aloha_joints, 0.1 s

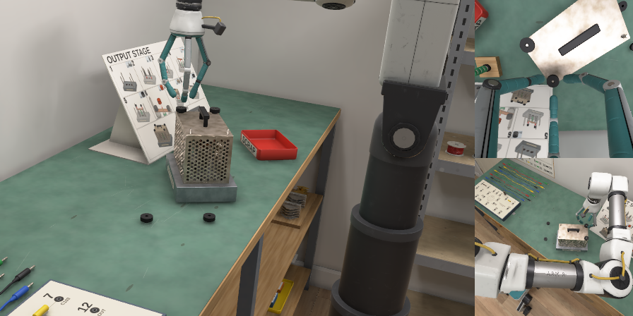R joints 55 56 -57 90 -109 93 150, 525 -313 206, 0 0 -100, 52 85 0, 37, tips 0 -25 200, 21 12 199, -22 12 199. Torso joints 541. Base. Camera 8 906 560, 27 -89 -36, -94 -32 9
[0.967, 0.979, -0.993, 1.573, -1.896, 1.625, 2.611, 0.21, 0.000, -0.025, 0.200, 0.021, 0.012, 0.199, -0.022, 0.012, 0.199, 0.541, 0.000, 0.000, 0.000]

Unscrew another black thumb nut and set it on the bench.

[0.960, 0.980, -0.992, 1.567, -1.902, 1.616, 2.631, 0.21, 0.000, -0.025, 0.200, 0.021, 0.013, 0.200, -0.022, 0.012, 0.200, 0.541, 0.000, 0.000, 0.000]
